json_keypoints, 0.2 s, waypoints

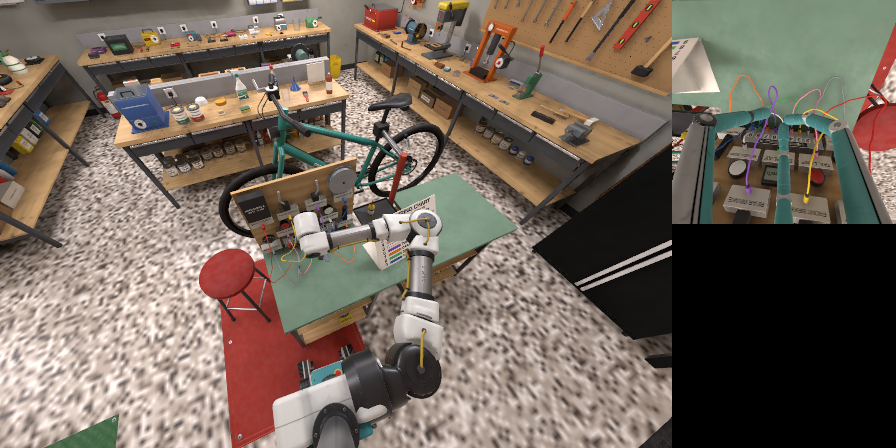R 510 -90 303, 23 -10 -97, 38 92 0, 15, tips 0 -28 199, 6 3 200, -6 3 200. Base. Camera 12 -29 1167, 57 -17 -80, -30 -95 -1
{"arm": {"points": [483.1, -77.9, 418.8, 503.6, -105.9, 302.6, 517.0, -73.4, 302.4], "thumb": [0.0, -28.4, 199.4], "index": [5.9, 3.3, 199.8], "middle": [-6.0, 3.0, 199.7]}, "base": [0.0, 0.0, 0.000]}

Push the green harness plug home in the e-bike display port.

{"arm": {"points": [483.2, -76.9, 420.1, 503.7, -104.7, 303.9, 517.0, -72.6, 303.8], "thumb": [0.0, -27.7, 198.6], "index": [5.6, 2.8, 199.4], "middle": [-5.5, 3.0, 198.9]}, "base": [0.1, 0.0, 0.000]}
